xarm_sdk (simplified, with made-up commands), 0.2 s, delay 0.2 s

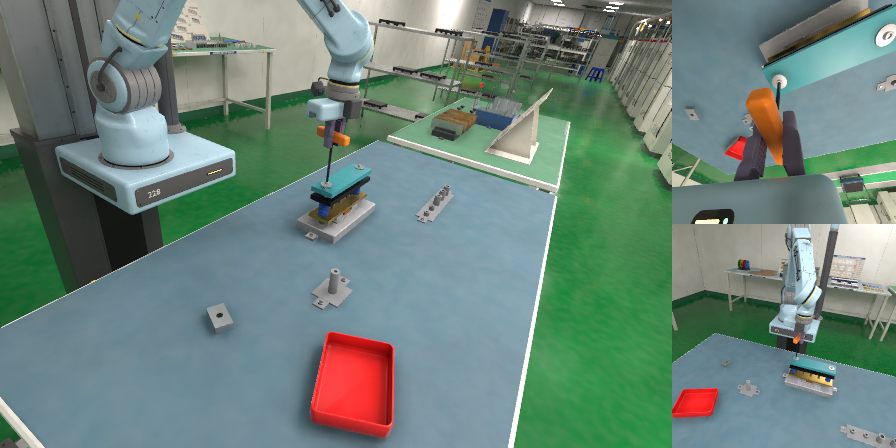R 521 169 231, -1 -1 -100, 19 98 -1, 17. Base. Camera 900 -495 486, -40 76 -52, 84 53 13
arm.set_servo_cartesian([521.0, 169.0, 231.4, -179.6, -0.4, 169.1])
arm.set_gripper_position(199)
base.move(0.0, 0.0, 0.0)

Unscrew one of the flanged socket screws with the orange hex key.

arm.set_servo_cartesian([514.0, 168.5, 229.4, -179.2, -0.7, 221.6])
arm.set_gripper_position(5)
base.move(0.0, 0.1, 0.0)
